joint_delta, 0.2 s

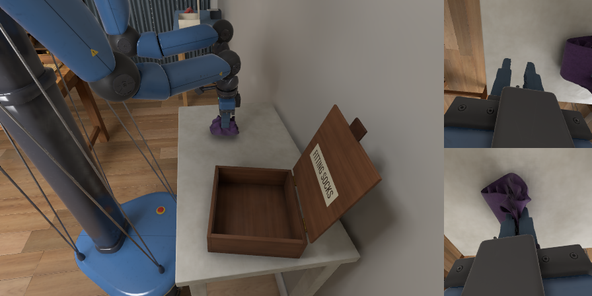R joints -42 18 69 5 -84 37, 420 119 72, -1 11 -99, 8 -99 -11, 10. L joints 13 -3 103 0 -99 -9, 406 289 106, 0 0 -100, 7 -100 0, 24. Torso joints 816. Base. Camera 401 -548 539, 1 75 -66, 100 0 1

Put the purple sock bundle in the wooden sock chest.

R500499578466394510496 L499500500500500501500
